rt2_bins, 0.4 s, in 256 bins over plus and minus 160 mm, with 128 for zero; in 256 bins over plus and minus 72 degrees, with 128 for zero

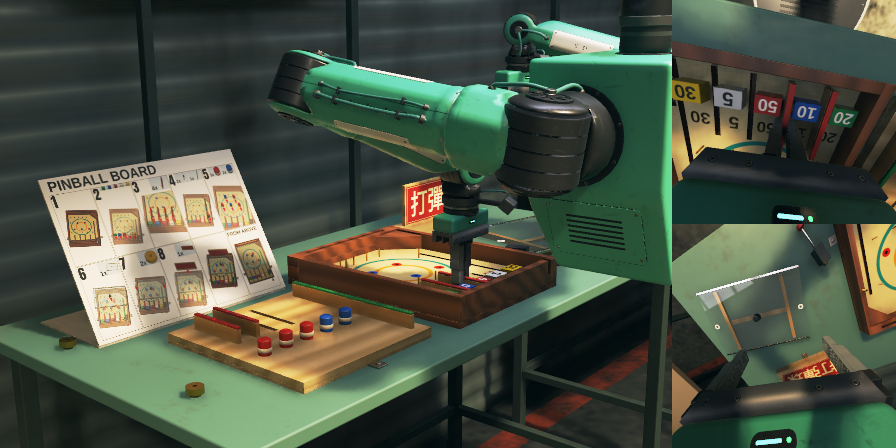R 556 -506 248, 0 0 -100, 29 96 0, 110. L 412 -70 29, 0 0 -100, 2 100 0, 7. Base. Camera -506 1270 519, 66 -72 -23, -74 -67 -2

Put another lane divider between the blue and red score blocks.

0 128 128 128 128 128 128 0 128 128 127 128 128 128 213 128 128 128
